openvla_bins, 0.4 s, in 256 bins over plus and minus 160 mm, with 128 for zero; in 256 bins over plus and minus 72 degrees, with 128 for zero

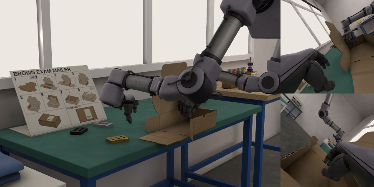R 218 97 1652, -38 91 -16, -49 -35 -80, 16, tips 15 33 124, 22 65 125, 5 63 126, -12 62 122, -32 64 109. L -36 89 1493, 18 77 61, -16 64 -75, 46, tips 15 -17 125, 23 -77 126, 5 -78 125, -14 -78 121, -35 -78 110. Base. Camera 1221, 0 -99 -16

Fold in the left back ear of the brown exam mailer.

128 128 128 128 128 128 33 128 122 130 128 128 129 128 129 128 128 128 128 128 128 128 127 130 127 128 130 131 137 128 128 128 128 128 128 128 128 128 128 128 128 128 128 128 128 128 128
